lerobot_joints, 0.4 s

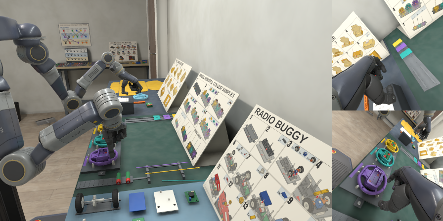R joints 36 28 -31 96 58 -112 -71, 418 -171 69, 1 1 -100, 1 100 1, 36, tips 15 12 124, 15 82 126, 6 44 74, -10 40 66, -21 39 59. L joints 41 32 -22 103 23 -95 -9, 506 333 123, 0 0 -100, -100 1 0, 24, tips 16 -20 106, 16 -74 107, 6 -44 74, -10 -40 66, -22 -39 60. Torso joints 562. Base. Camera 492 -911 473, 15 93 -34, 99 -17 -2
{"right_j1.pos": 36.2, "right_j2.pos": 28.4, "right_j3.pos": -31.4, "right_j4.pos": 96.0, "right_j5.pos": 57.7, "right_j6.pos": -112.4, "right_j7.pos": -70.6, "right_grip.pos": 38, "right_thumb_x.pos": 14.8, "right_thumb_y.pos": 11.7, "right_thumb_z.pos": 124.3, "right_index_x.pos": 15.1, "right_index_y.pos": 82.0, "right_index_z.pos": 125.6, "right_middle_x.pos": 6.2, "right_middle_y.pos": 43.8, "right_middle_z.pos": 74.0, "right_ring_x.pos": -10.0, "right_ring_y.pos": 40.4, "right_ring_z.pos": 66.1, "right_little_x.pos": -21.3, "right_little_y.pos": 39.1, "right_little_z.pos": 59.2, "left_j1.pos": 41.1, "left_j2.pos": 31.7, "left_j3.pos": -21.7, "left_j4.pos": 102.6, "left_j5.pos": 22.9, "left_j6.pos": -95.0, "left_j7.pos": -9.4, "left_grip.pos": 25, "left_thumb_x.pos": 16.3, "left_thumb_y.pos": -19.9, "left_thumb_z.pos": 106.1, "left_index_x.pos": 16.4, "left_index_y.pos": -73.8, "left_index_z.pos": 107.5, "left_middle_x.pos": 6.4, "left_middle_y.pos": -43.6, "left_middle_z.pos": 74.0, "left_ring_x.pos": -9.5, "left_ring_y.pos": -40.4, "left_ring_z.pos": 65.9, "left_little_x.pos": -21.7, "left_little_y.pos": -38.7, "left_little_z.pos": 59.8, "t1.pos": 562.1, "forward.pos": 0.0, "left.pos": 0.0, "turn_left.pos": 0.0}

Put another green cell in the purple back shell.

{"right_j1.pos": 53.1, "right_j2.pos": 38.1, "right_j3.pos": -44.0, "right_j4.pos": 85.6, "right_j5.pos": 67.6, "right_j6.pos": -109.9, "right_j7.pos": -79.2, "right_grip.pos": 38, "right_thumb_x.pos": 15.1, "right_thumb_y.pos": 11.1, "right_thumb_z.pos": 124.3, "right_index_x.pos": 15.1, "right_index_y.pos": 82.0, "right_index_z.pos": 125.6, "right_middle_x.pos": 6.2, "right_middle_y.pos": 43.8, "right_middle_z.pos": 74.1, "right_ring_x.pos": -10.0, "right_ring_y.pos": 40.6, "right_ring_z.pos": 65.6, "right_little_x.pos": -21.0, "right_little_y.pos": 39.1, "right_little_z.pos": 59.2, "left_j1.pos": 41.1, "left_j2.pos": 31.8, "left_j3.pos": -21.7, "left_j4.pos": 102.6, "left_j5.pos": 22.9, "left_j6.pos": -95.0, "left_j7.pos": -9.4, "left_grip.pos": 25, "left_thumb_x.pos": 16.2, "left_thumb_y.pos": -19.9, "left_thumb_z.pos": 106.2, "left_index_x.pos": 16.3, "left_index_y.pos": -73.8, "left_index_z.pos": 107.4, "left_middle_x.pos": 6.4, "left_middle_y.pos": -43.6, "left_middle_z.pos": 74.1, "left_ring_x.pos": -9.5, "left_ring_y.pos": -40.5, "left_ring_z.pos": 65.4, "left_little_x.pos": -21.6, "left_little_y.pos": -38.7, "left_little_z.pos": 59.7, "t1.pos": 561.9, "forward.pos": 0.1, "left.pos": -0.2, "turn_left.pos": 0.0}
